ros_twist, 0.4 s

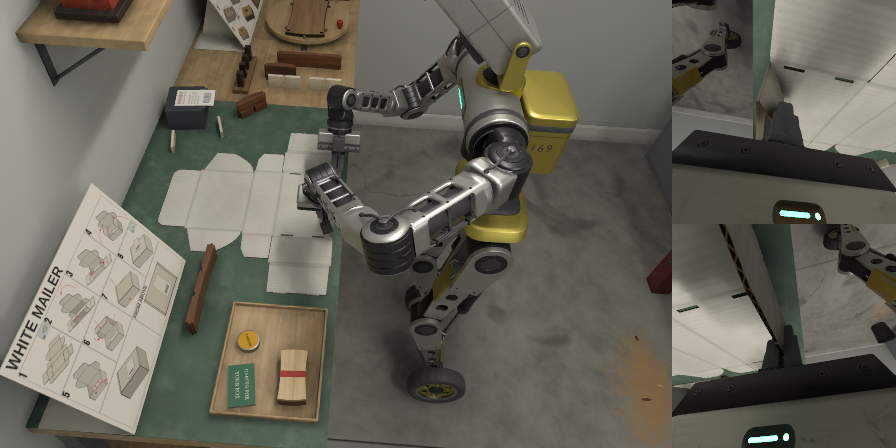R 380 -50 51, 1 45 -89, -100 0 -1, 3. L 408 109 70, 1 -35 -94, 100 0 1, 0. Base. Camera 352 977 1082, 1 -64 -77, -100 -6 4

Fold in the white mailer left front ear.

right_twist: {linear: {x: 0.002, y: 0.001, z: 0.019}, angular: {x: 0.02, y: 0.04, z: -0.01}}
right_gripper: {position: 0.005}
left_twist: {linear: {x: 0.080, y: 0.141, z: 0.103}, angular: {x: -0.26, y: 0.01, z: 0.00}}
left_gripper: {position: 0.000}
cmd_vel: {linear: {x: 0.000, y: 0.000}, angular: {z: 0.000}}
